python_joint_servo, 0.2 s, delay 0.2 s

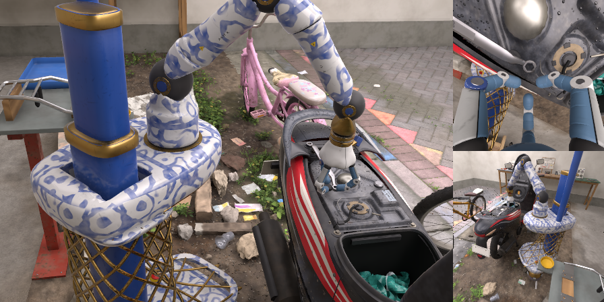R joints 71 39 8 108 -2 36 63, 263 -387 40, 4 6 -100, -59 -81 -7, 28, tips 0 -22 132, 19 11 132, -19 11 132. Torso joints 480. Base. Camera -696 -799 705, 68 55 -49, 64 -77 3
arm.servo_j([1.233, 0.677, 0.137, 1.888, -0.039, 0.622, 1.107])
arm.gripper.move(0.028)
arm.move_thumb(0.000, -0.022, 0.132)
arm.move_index(0.019, 0.011, 0.132)
arm.move_middle(-0.019, 0.011, 0.132)
torso.move(0.480)
base.move(0.000, 0.000, 0.000)

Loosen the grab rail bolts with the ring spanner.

arm.servo_j([1.258, 0.729, 0.148, 1.877, -0.069, 0.581, 1.112])
arm.move_thumb(0.000, -0.023, 0.133)
arm.move_index(0.019, 0.011, 0.133)
